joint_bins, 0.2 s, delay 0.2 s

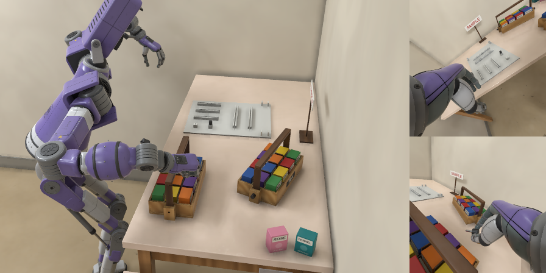R joints 134 122 -101 110 116 -50 -17, 354 -479 168, 25 36 -90, 97 -3 26, 4, tips 15 33 124, 16 59 126, 7 45 64, -10 42 58. L joints 134 109 -85 131 100 -73 1, 340 360 221, 0 0 -100, -92 39 0, 38, tips 16 -20 125, 21 -73 126, 4 -73 126, -13 -74 122. Torso joints 429. Base. Camera 127 -1662 1064, 19 83 -53, 97 -23 0

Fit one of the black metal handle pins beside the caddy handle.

131 139 118 106 141 118 118 0 128 128 128 128 128 128 128 128 128 128 128 128 128 128 128 128 128 128 128 102 128 128 128 128 128 128 128 128 128 128 128 128 128 128 128 128
